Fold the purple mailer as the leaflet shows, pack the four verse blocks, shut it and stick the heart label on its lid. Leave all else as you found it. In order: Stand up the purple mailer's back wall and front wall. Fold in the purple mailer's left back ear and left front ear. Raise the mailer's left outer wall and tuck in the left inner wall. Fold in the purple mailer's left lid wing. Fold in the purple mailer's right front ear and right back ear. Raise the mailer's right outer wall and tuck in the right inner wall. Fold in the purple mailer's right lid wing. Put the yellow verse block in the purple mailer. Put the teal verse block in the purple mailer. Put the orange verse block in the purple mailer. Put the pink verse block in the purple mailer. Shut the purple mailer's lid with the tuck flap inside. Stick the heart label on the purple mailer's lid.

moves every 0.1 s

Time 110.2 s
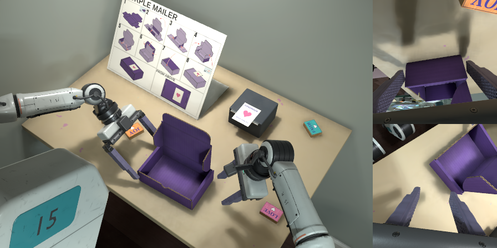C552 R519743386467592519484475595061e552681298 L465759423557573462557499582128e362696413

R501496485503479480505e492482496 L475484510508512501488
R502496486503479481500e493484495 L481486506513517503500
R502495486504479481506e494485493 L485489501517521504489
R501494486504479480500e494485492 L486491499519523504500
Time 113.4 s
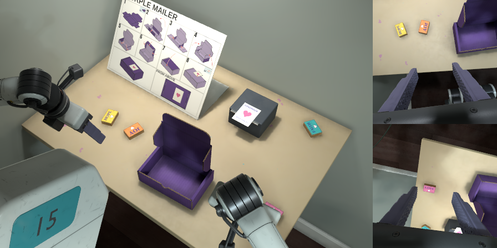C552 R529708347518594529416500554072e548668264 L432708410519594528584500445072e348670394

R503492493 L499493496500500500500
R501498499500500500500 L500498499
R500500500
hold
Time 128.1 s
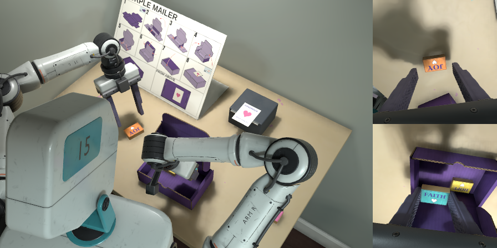C552 R494746404523591536416500554055e544660355 L449753458514597480582500557072e380687426

hold
hold
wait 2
R502507503
R504515506 L500501500
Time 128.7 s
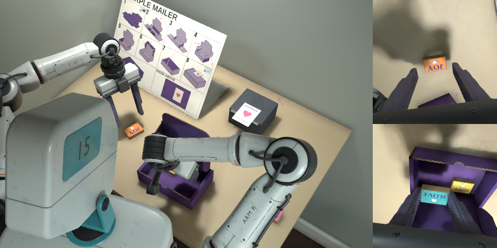C552 R494748405523591535416500555055e544660355 L449753458514597480582500557072e380687426

R506524509 L501508499
R507530511 L502515497
R506530509 L503522495
R504525506 L503525494
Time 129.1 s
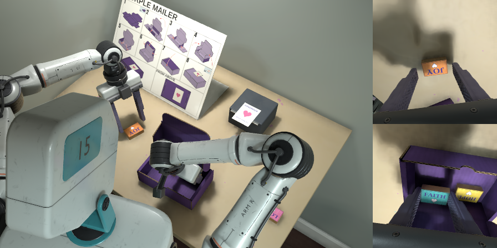C552 R497761409523591535416500555055e545666362 L450761456514597480582500557072e379689427

R502517503 L502520495
R501510501e497501504 L502512497
Re497499501
hold
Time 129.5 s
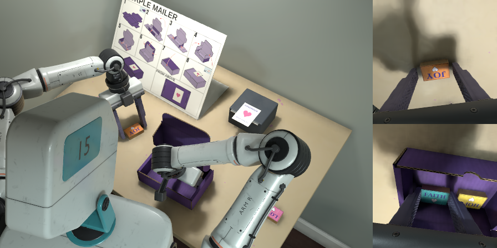C552 R497765410523591535416500554055e544668364 L451765455514597480582500557072e379692428

R500500500
R500500500500500500510 L500500500500500500460
R500500500500500500506 L500500500500500500460
L500500500500500500460
hold
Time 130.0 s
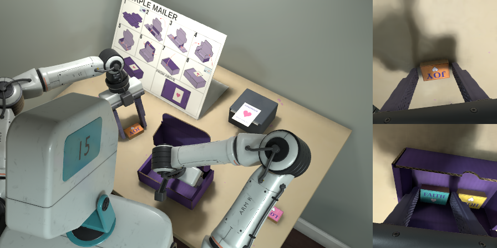C552 R497765410523591535416500554065e544668364 L451765455514597480582500557059e379692428

L500500500500500500460
L500500500500500500490
L500500500500500500490
L500500500500500500490
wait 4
R500496499 L500494500500499500500
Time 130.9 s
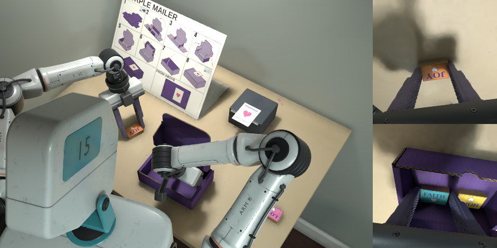C552 R497764410523591535416500554061e544668364 L451765455514597480582500557055e379692428

R499490499 L500487498500498500500
R497481496 L500478489500492500500
R496472493 L500474478500485500500
R498464486 L501474468500476500500e478475487
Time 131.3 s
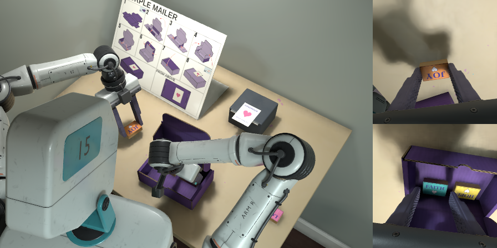C552 R496754407523591536416500554061e545665360 L451756449517597484571499571055e374687425

R502461480499500500500 L502478462499469500500e476472483
R510460475498501501500 L503481462499464500500
R519462471497501502500 L505484465499462500500
R529468470497502502500e531506453 L508487467499462500500
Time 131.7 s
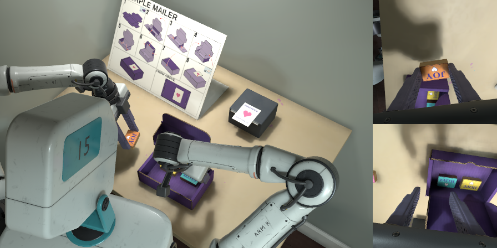C552 R502737396521592533417499555061e553661344 L453748432523597495524499597055e365675418

R538475471496502502507e533515452 L510488468499461500500
R546485474495502502500e535527454 L512490469499461500500
R551494477495503503511e534538457 L515494471499461500500
R553503481495503503500e529543461 L519499474500461500500
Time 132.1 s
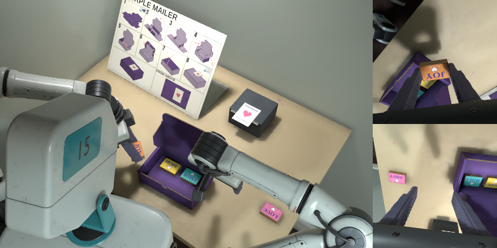C552 R522732385517595527418499558072e568673324 L459744419522597509465500594055e370660408

R553511484495503502500e523544465 L523502476500462500500
R551521487496502501500 L528504478499463500500e551471471
R547529490497502501500 L531504481499466499500
R540536492497502501500 L527503486500474499500
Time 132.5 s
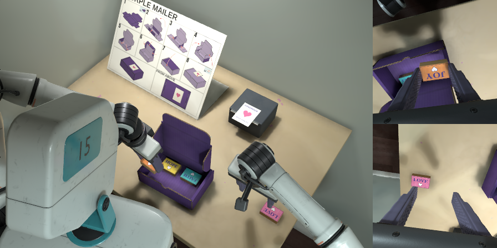C552 R543741379514597522420498560072e576693309 L471746410515597519423500563055e391648396

R533538495 L519502491500483499500
R523531498498501499500 L509501495500492500500
R514521498 L503500498500498500500
R507511499
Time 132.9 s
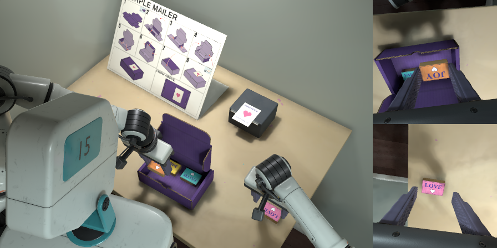C552 R551753378514597519420500561072e577705302 L475746408513597520416500554055e399646391

R503504500
hold
hold
L500507500
R500501500 L500515500
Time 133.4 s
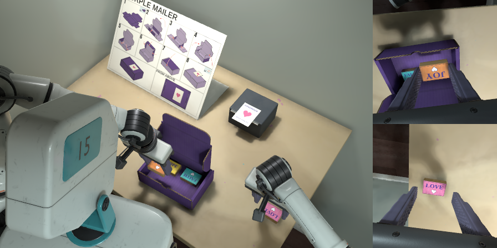C552 R552753378515597519421500561072e577706302 L475747408513597520416500555055e400646392

R501508501 L500525500
R503515502 L500531500
R504522503500501500500 L499530500
R505525504 L500524500
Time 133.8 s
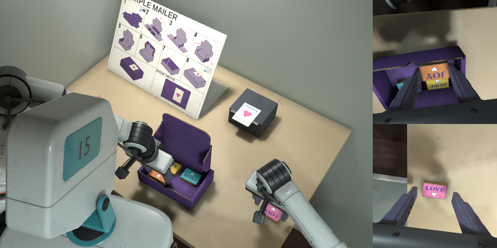C552 R553759379515597519421500561072e577708301 L475759408513597520416500555055e406649393

R504520503 L500516500
R502511502 L500510500
R500505501
L500501500
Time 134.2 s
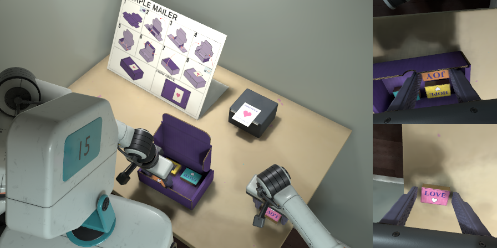C552 R554765380515597519421500561072e577709301 L475765408513597520416500555055e409650393

hold
R500499500500500500460 L500500500500500500510
R500499500500500500460 L500500500500500500506
R500500500500500500460
hold
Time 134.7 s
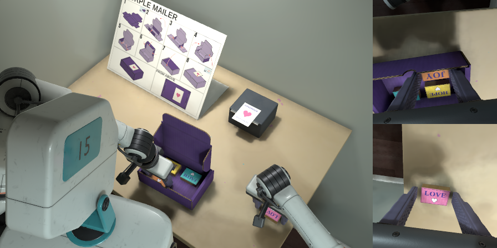C552 R554765380515597519421500561070e577709301 L475765408513597520416500555055e409650393

R500500500500500500460
R500500500500500500490
R500500500500500500490
R500500500500500500490
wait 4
R500494500 L500496500
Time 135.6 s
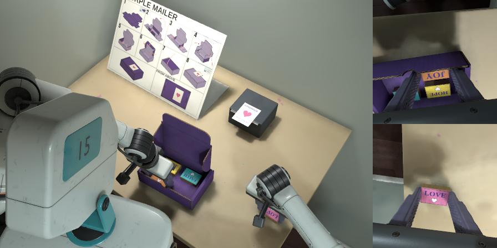C552 R554765380515597519421500561055e577709301 L474765408513597520416500555061e409650393

R498486501 L500490500
R490475504 L500481500
R481468507 L499474501
R469465510500499500500 L493470504
